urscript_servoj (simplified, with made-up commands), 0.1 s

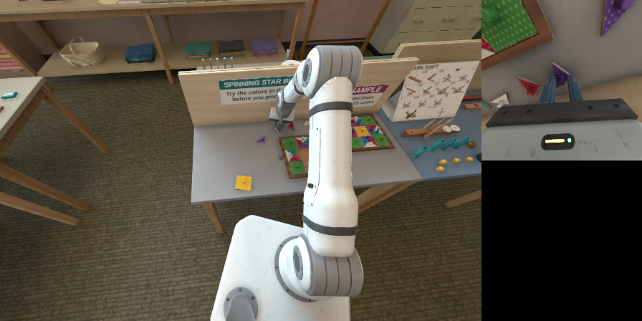R joints -14 51 92 -6 23 15, 690 145 24, 26 2 -97, -7 100 0, 22. Torso joints 539. Base. Camera -9 168 736, 52 14 -84, 25 -97 0
servoj([-0.2407, 0.8907, 1.5986, -0.1101, 0.3967, 0.2663])
rq_move(204)
set_torso([0.539])
set_base([0.000, 0.000, 0.0000])

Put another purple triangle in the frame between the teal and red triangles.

servoj([-0.2410, 0.8904, 1.6001, -0.1133, 0.3957, 0.2738])
set_base([0.000, 0.000, 0.0005])
